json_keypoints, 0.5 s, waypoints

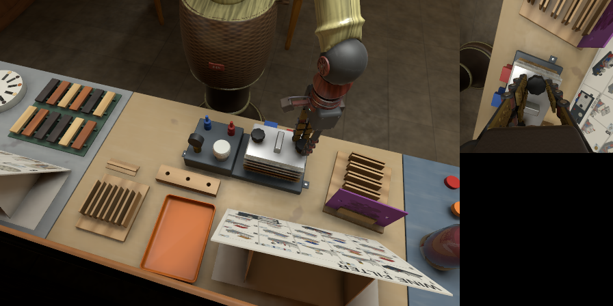R 552 338 160, -1 0 -100, 93 36 -1, 36. Base. Camera 983 227 785, -49 -10 -87, -23 97 2
{"arm": {"points": [552.7, 338.5, 280.1, 526.0, 328.4, 160.3, 578.0, 348.2, 159.9]}, "base": [0.0, 0.0, 0.000]}

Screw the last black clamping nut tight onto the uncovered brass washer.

{"arm": {"points": [552.4, 337.4, 280.1, 545.1, 345.6, 160.1, 558.7, 330.2, 160.0]}}
